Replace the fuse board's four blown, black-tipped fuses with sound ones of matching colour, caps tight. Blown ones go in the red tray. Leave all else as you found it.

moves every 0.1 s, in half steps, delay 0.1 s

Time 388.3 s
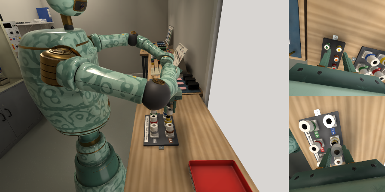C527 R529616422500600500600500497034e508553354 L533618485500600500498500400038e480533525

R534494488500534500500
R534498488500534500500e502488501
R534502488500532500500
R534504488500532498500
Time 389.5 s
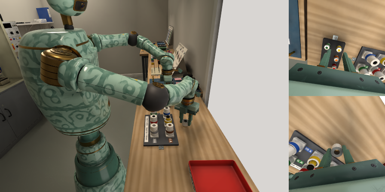C527 R548634416500600500579500439034e507559360 L533618485500600500498500400038e480533525

R498516500
hold
R500500498
hold
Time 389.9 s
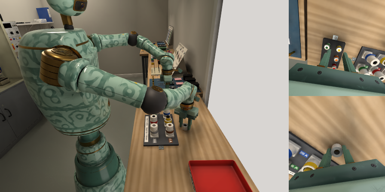C527 R548639416500600500580500439034e506562361 L533618485500600500498500400038e480533525

R500500498500500500512 L498502499
R500498500 L494520493
R498492500 L493540487
R498468500 L493548487
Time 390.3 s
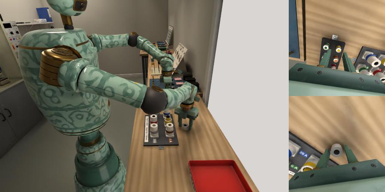C527 R548638416500600500580500439046e506562361 L532623483500600500498500400038e481536523

R498440500 L494546491500500500496
R485418506e513452478 L497542497
R467412510e515446478 L498534499
R439436519 L498518499
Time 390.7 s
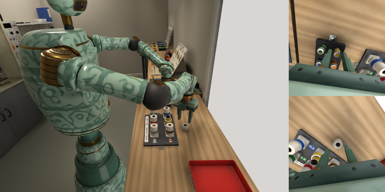C527 R546624417501600500579499439046e507556357 L532631482500600500498500400034e481541521

R414472526
R414506526 L500498500
R429530523499500502488
R458544514
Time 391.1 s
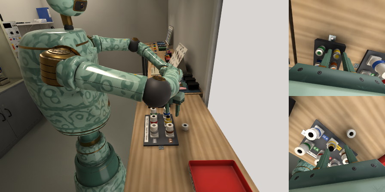C527 R527622423500600500579500439046e508552354 L531633482500600500498500400034e481542521

R487544505
R498528500
hold
hold
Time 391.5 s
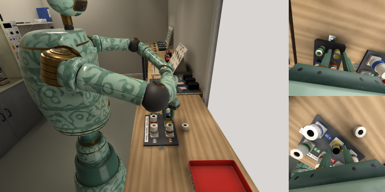C527 R526628423500600500579500439034e507556356 L531633482500600500498500400034e482542521

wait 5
L499500502
hold
hold
hold
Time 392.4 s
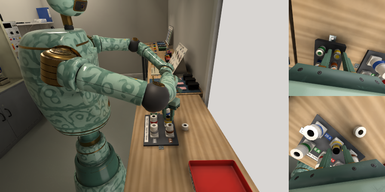C527 R526628423500600500580500439034e507556356 L531633482500600500498500400034e481542521

L500498498500500500497
R500498500500500500466 L499498496500500500466
hold
R498500500
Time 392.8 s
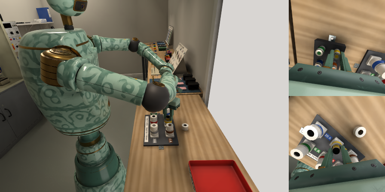C527 R526628423500600500580500439020e507556356 L531633482500600500498500400020e482542521

hold
R500496498 L498496500
R500474500 L498474500
R500448498 L498450499
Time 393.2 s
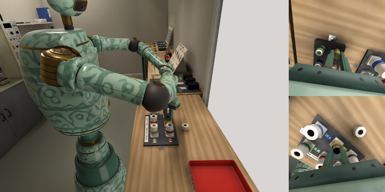C527 R526627423500600500580500439020e507556355 L531632482500600500498500400020e481542521

R503432485500502498500 L496430493
R508432465500506500500 L497420480
R520450438500512502500 L497428453
R531474413500516500500 L497448425
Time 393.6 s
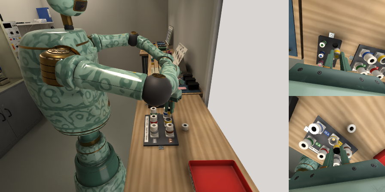C527 R528613418500600500577500437020e508548351 L531616479500600500498500400020e481533523

R536490399500518500500 L495472409
R535498397500518500500 L495488402
R534500400500518500500 L495498400
R534500400500518500500 L493500401
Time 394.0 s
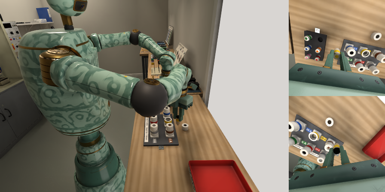C527 R535611396500600500568500427020e503545334 L530611458500600500498500400020e486529512

R534498400500518500500 L493500401
R534498400500518500500 L495500400
R532500400498518500500 L495508400
R534500401498518500500e473488465 L495518409
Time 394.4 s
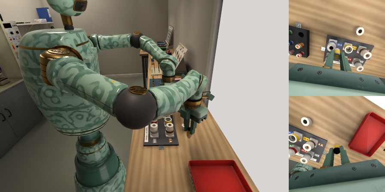C527 R544611371500600500556501417020e494544320 L529612433500600500498500400020e490533489

R534498401500518498500 L498530439
R534498401500518498500 L499536471
R532504402500518500500 L498524492
R532510408500518500500
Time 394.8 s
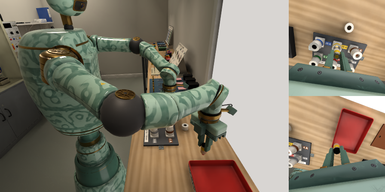C527 R550612351500600501545501411020e490543315 L528618424500600500498500400020e489537480

R523520433498512499500
R513528460498506499500
R505520485
R500506498500502500500
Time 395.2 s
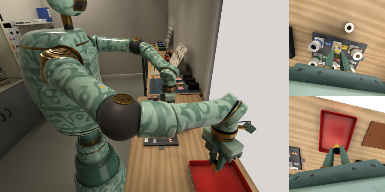C527 R555617338500600500538500407020e488545314 L528618424500600500498500400020e489538480

hold
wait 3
R500498502
hold
R499498502
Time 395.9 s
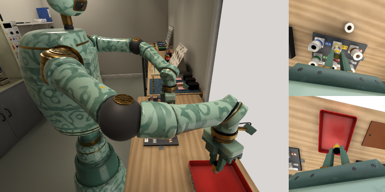C527 R555617338500600500537500407020e489545314 L528618424500600500498500400020e489538480

hold
hold
R504522501 L496504499
R511544502 L494508499
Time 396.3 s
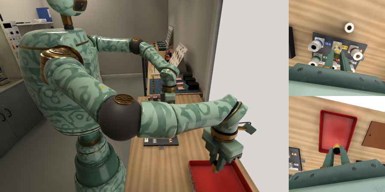C527 R555617338500600500537500407020e489546315 L528618424500600500498500400020e489538480

R509556502 L496520499
R502556501 L498528500
R498544500 L498528500
R498528500e501506506 L498526500
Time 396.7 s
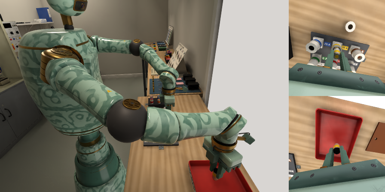C527 R557628338499600500537500407020e491551319 L528623424500600500498500400020e489541480

R500512500 L498522500
R500502500 L498518500
L500510500
hold
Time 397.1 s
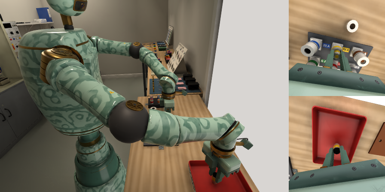C527 R556632338500600500537500407020e491552320 L527628424500600500498500400020e488544479

hold
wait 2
R498498500500500500514 L500498500500500500519
R498492500 L498494500
R500470502 L497470505
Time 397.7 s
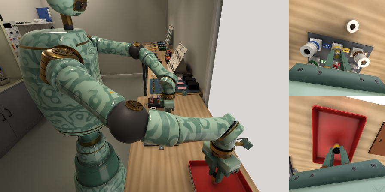C527 R556632338500600500537500407031e491552319 L527628424500600500498500400024e488544478

R498448509500498500500 L495450514
R493444541500492500500 L482456545
R489456577500486500520 L469472579
R488476597500480500500 L466486599e494478606
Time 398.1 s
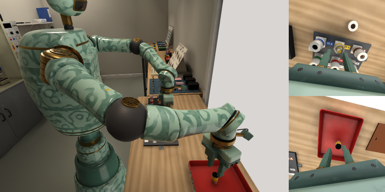C527 R556624342500600500540500408034e491548318 L526620429500600500498500400039e489538486

R487492604500480500500 L466496600
R487498602500480500500 L466498599
R487498600500480500500e531500544 L463498597
R487498602500480500500e532500550 L462500599
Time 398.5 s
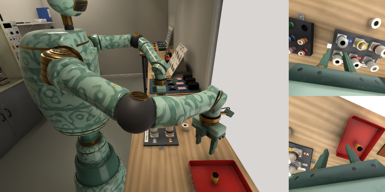C527 R554620364500600500553500415054e496549324 L519618450501600499498499400039e487533509

R487498604500480500500e529504555 L464500601
R486500604500478500500e528506559 L464500599
R485500602500478500500 L464500593
R487500602500480500500 L471500577
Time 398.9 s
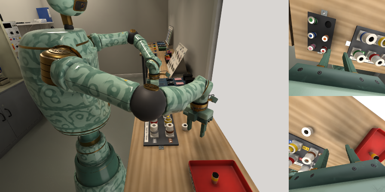C527 R551620387500600500566500425054e503549336 L511618472500600499498499400039e478530528

R488504599500480500500 L480500556
R489522591502482500500 L488500529
R488542579502484500500
R493550549
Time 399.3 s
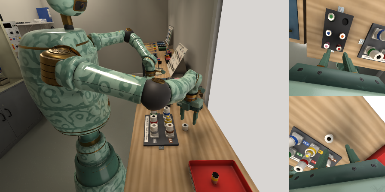C527 R548623409500600500577500436054e507552352 L506618485500600499498499400039e471528538

R496548519500496500500
R499530504
hold
hold
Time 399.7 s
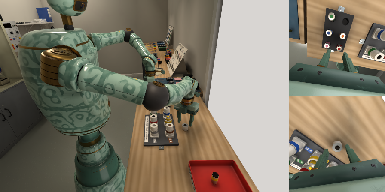C527 R548632416500600500580500440054e507558360 L506618485500600500498500400039e471528538

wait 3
R500498498
hold
R500500498
hold
hold
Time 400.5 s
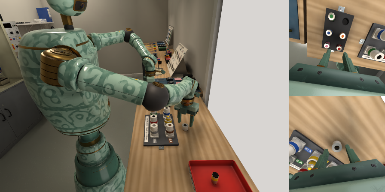C527 R548632416500600500580500440054e507558359 L506618485500600500498500400039e471528538

R500512500
R500526502500500500490
R500528502
R500524502
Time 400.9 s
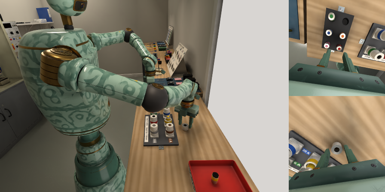C527 R548637416500600500580500440044e506561361 L506618485500600500498500400039e471528538

R500514500
hold
hold
R498498500500500500460
R498498500500500500460
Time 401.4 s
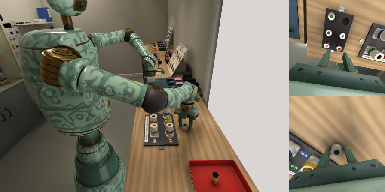C527 R548639416500600500580500440044e506562362 L506618485500600500498500400039e471528538

R500498500500500500460
R500498500500500500490
R498494500500500500490
R498472500500500500490
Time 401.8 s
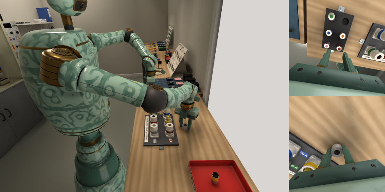C527 R548639416500600500580500440034e506562362 L506618485500600500498500400039e471528538

R500448498e510468483
R496424499e513454478
R486410503500500500500e511450477
R462420511e507456478
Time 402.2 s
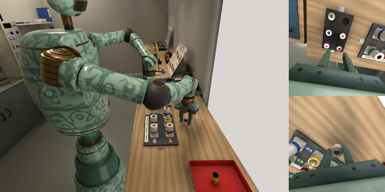C527 R548628416500600500580500440034e508555358 L506618485500600500498500400039e471528538

R437440519e506464482
R420470525
R416498526
R435518521
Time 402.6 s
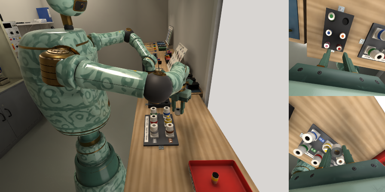C527 R536615420501600500580500440034e509548354 L506618485500600500498500400039e471528538

R460526514
R481518507
hold
hold
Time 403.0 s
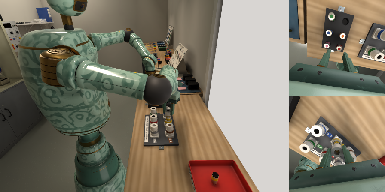C527 R526619423500600500580500439034e509550355 L506618485500600500498500400039e471528538

hold
hold
R500502502
R500506502
R498508500
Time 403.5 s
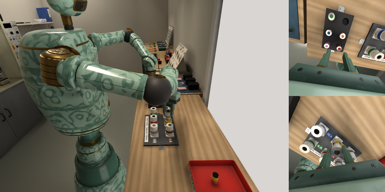C527 R526620424500600500580500440034e509550355 L506618485500600500498500400039e471528538

R498510500
R500510500
R500510500
R498510500
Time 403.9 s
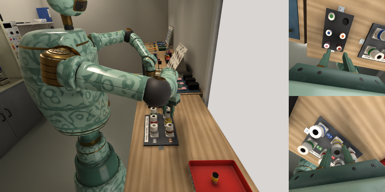C527 R526622424500600500580500439034e508552355 L506618485500600500498500400039e471528538

R498510500
R498510500
R500510500
R500510500
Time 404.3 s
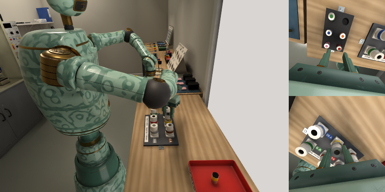C527 R526625424500600500580500440034e508553356 L506618485500600500498500400039e471528538

R500506500500534500500
R500502498500578500500
R500502498500602500500
R500502498500610500500 L500500500
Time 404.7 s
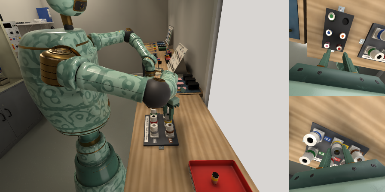C527 R526626424500600500551500414034e508553356 L506618485500600500498500400039e471528538

R500502498500610500500
R498502499500610500500
R498502499500610500500
R498502499500610500500
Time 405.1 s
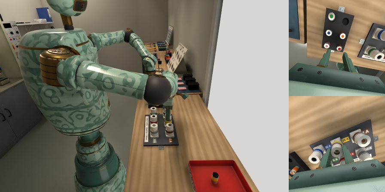C527 R526626424500600500470500405034e509551356 L506618485500600500498500400039e471528538

R498502499500608500500
R498502499500608500500
R498502500500610500500
R498502500500610500500
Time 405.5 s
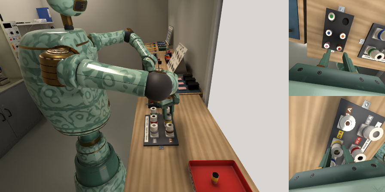C527 R526626423500600500409500458034e509548357 L506618485500600500498500400039e471528538

R498502500502610500500e503482505
R498502500502608500500
R498502500500608500500
R498500500500610500500
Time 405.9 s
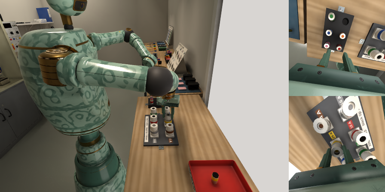C527 R526626423500600500408500540034e510544358 L506618485500600500498500400039e471528538

R498500500502610500500
R498500500500608500500
R498500500500608500500
R499500502502608500500
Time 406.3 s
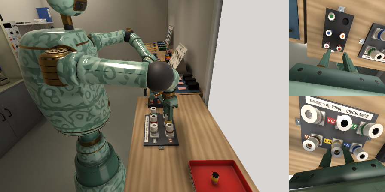C527 R526626423500600500468500595034e511541359 L506618485500600500498500400039e471528538

R500500502502592500500
R500500500502568500510
R500500500500508500509
R498500500500438500500e500504498
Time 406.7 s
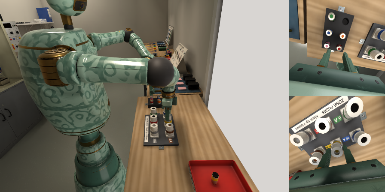C527 R526626423500600500526500597044e511538361 L506618485500600500498500400039e471528538

R498498500502400500500
R500498500500392500500
R500500498500392500500
R500500500500390500500
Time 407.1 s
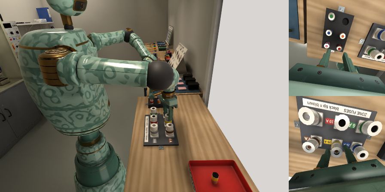C527 R526626424500600500455500589043e511541360 L506618485500600500498500400039e471528538

R500498500500390498500
R500500498500392498500
R500500498500392500500
R500498500498392500500
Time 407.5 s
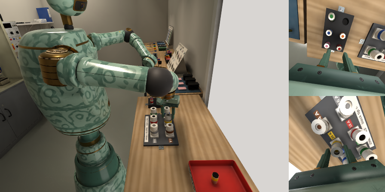C527 R526626423500600500403500526043e510545358 L506618485500600500498500400039e471528538

R500498500498390499500
R498500500500390500500e500508498
R498500500500392500500
R500498500500392500500
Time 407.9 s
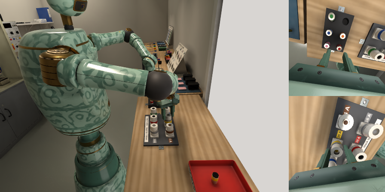C527 R526626424500600500422500437043e510548357 L506618485500600500498500400039e471528538

R500498498500392500500
R500500498500392500500
R498500500500390500500
R498498500500390500500
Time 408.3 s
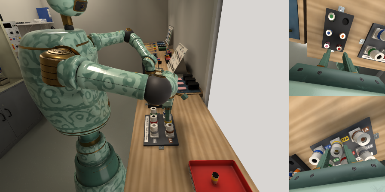C527 R526626423500600500485500401043e509551356 L506618485500600500498500400039e471528538

R500498500500392498500
R500500500500392498500
R500500498500408500500
R500500498500432500460e500500498
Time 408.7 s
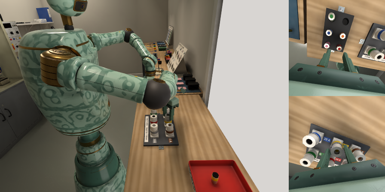C527 R526626424500600500562500421043e508554356 L506618485500600500498500400039e471528538

R498500500500492500460
R500498500500562500490
R500500500500600500490
R500498500500610500490
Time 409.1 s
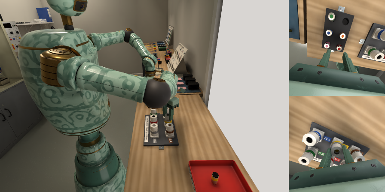C527 R526626424500600500551500414034e508553356 L506618485500600500498500400039e471528538

R500498500500610500500
R500498500500610500500
R500498500500608500500
R500498498500608500500
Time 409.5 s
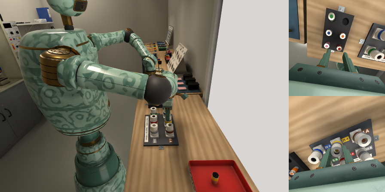C527 R526626424500600500460500408034e509550357 L506618485500600500498500400039e471528538

R500498498502610500500
R500498498502610500500
R500498498500608500500
R500498498500608500500
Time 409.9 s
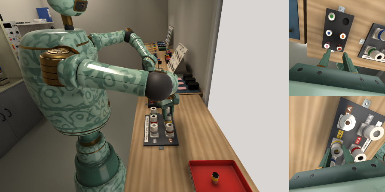C527 R526626424500600500405500468034e510547357 L506618485500600500498500400039e471528538

R500498498500610500500
R500498498500610500500
R500498498500608500500
R500498498500608500500
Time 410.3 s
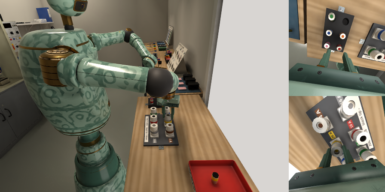C527 R526626424500600500408500540034e510545358 L506618485500600500498500400039e471528538

R498498499500610500500
R498498499500610500500
R498498499500608500500
R498498499500608500500e502476508
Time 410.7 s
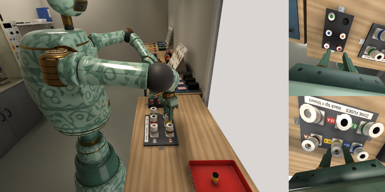C527 R526627424500600500469500595034e511542359 L506618485500600500498500400039e471528538

R498498499500592500500
R498498500500568500500
R498498500500542500500
hold
